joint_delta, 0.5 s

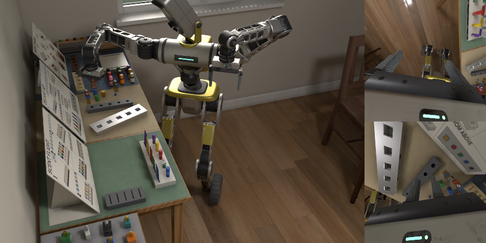R joints 88 116 -81 129 -85 95 19, 221 -454 943, 1 0 -100, -10 -99 0, 28. L joints -16 137 44 111 138 -90 45, 338 222 1135, 0 0 -100, 0 -100 0, 110. Torso joints 363. Base. Camera 1785 380 2015, -78 -19 -60, -23 97 0

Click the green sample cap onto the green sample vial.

R428606600347548538153500 L500500500502499502501500 T501 B500500500
